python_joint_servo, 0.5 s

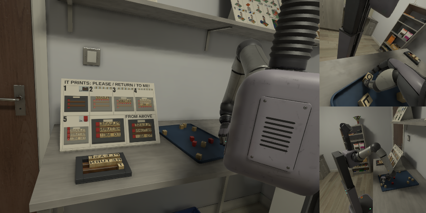R joints 152 50 -54 101 3 -65 -145, 163 -417 33, -34 5 -94, 14 99 0, 6, tips 13 27 104, 13 54 105, 5 37 58, -8 34 52. Torso joints 821. Base. Camera 74 439 379, 46 -86 -23, -86 -49 10
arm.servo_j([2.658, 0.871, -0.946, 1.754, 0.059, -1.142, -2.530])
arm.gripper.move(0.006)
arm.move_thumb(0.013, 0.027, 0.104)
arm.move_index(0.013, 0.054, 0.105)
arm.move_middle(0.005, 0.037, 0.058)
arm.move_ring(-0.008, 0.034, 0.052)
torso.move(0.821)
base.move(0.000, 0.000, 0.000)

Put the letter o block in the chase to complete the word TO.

arm.servo_j([2.657, 0.715, -0.809, 1.849, 0.073, -1.160, -2.442])
arm.gripper.move(0.000)
arm.move_thumb(0.014, 0.038, 0.102)
arm.move_index(0.014, 0.043, 0.102)
arm.move_middle(0.005, 0.037, 0.054)
arm.move_ring(-0.008, 0.034, 0.049)
